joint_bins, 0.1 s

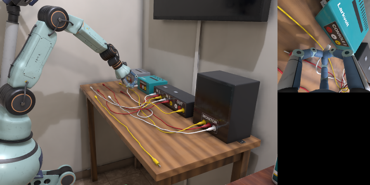R joints -20 11 102 -46 29 123, 592 127 48, 57 -9 -82, 27 -92 29, 0, tips 0 -9 133, 5 2 130, -6 6 134. Torso joints 24. Base. Camera 45 -1046 436, 42 85 -31, 90 -44 1

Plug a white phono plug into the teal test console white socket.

128 131 126 127 128 129 6 128 128 128 128 128 128 128 128 128 128 128 128 128
